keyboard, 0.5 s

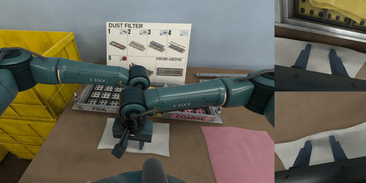R -13 442 209, -1 100 0, -99 0 14, 41. L 2 443 304, -1 100 0, 99 1 -15, 42. Base. Head 6 43. Camera 467, 0 68 73, 100 0 0

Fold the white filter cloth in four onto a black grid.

R> f6 L> f6
